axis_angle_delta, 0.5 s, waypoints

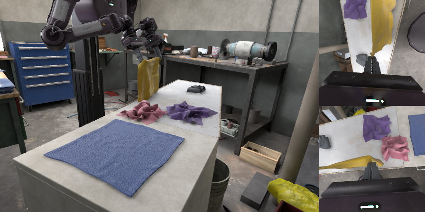R 354 -79 1027, 50 0 -87, -1 -100 0, 3. L 358 134 1031, 49 0 -87, -87 0 -49, 2. Base. Camera 910 -1006 1160, -40 85 -34, 90 44 4

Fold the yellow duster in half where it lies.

right position: 4.1 0.0 -3.6; rotation: -0.05 1.00 0.02 4.3; gripper: 0.3
left position: 4.0 0.1 -3.6; rotation: -0.02 1.00 0.00 4.2; gripper: 0.3
base: 0.0 0.0 0.0
